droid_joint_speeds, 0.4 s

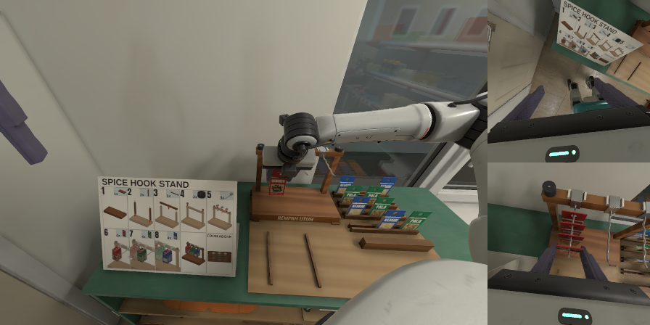R joints 118 69 -121 124 -114 79 90, 471 -368 1003, 41 -26 -87, -54 -84 0, 58. L joints 149 25 -119 81 141 -101 47, 414 151 1279, 0 0 -100, 0 -100 0, 128. Torso joints 400. Base. Head -30 36. Camera 146 -44 1384, 70 -41 -59, -50 -87 0

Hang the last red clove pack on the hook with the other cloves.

[0.00, 0.00, 0.00, -0.01, 0.00, -0.01, 0.00, 0.43, 0.00, 0.00, 0.00, 0.00, 0.00, 0.00, 0.00, 0.00, 0.000, 0.000, 0.000, 0.000, 0.00, 0.00]
